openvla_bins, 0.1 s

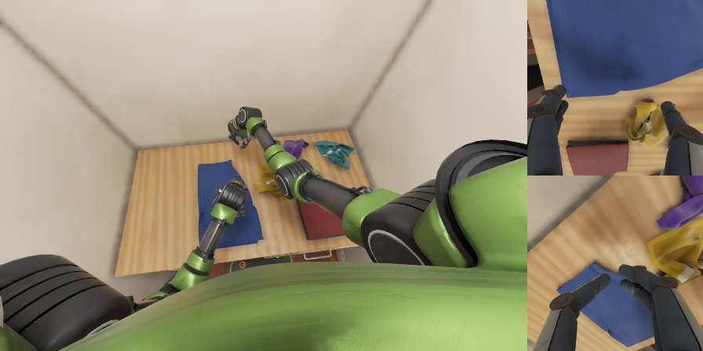R -120 -164 983, 0 44 90, 92 34 -16, 12, tips 0 -15 145, 12 14 147, -12 14 147. L -107 103 856, 0 43 90, -8 -90 43, 126, tips 0 75 145, 12 -74 147, -12 -74 146. Base. Head -12 64. Camera 1821, 1 -44 -90

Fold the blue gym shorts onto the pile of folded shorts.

129 128 128 128 128 128 25 128 128 128 128 128 128 128 128 128 129 128 128 128 128 128 255 128 128 128 128 128 128 128 128 128 128 127 128 128 128
